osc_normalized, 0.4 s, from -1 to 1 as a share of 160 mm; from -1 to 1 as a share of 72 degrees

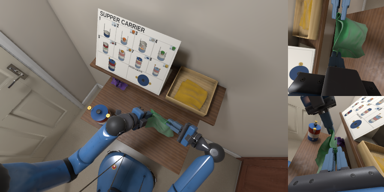R 496 -103 350, 22 92 -34, 84 0 55, 11. L 485 9 346, 63 -34 -69, -74 0 -67, 2. Base. Camera 293 -51 1037, 36 17 -92, 47 -88 2

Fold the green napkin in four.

[0.016, 0.055, -0.007, 0.044, -0.012, 0.032, 0.85, 0.044, 0.040, 0.196, 0.092, -0.006, 0.091, 0.94, 0.000, 0.000, 0.000]
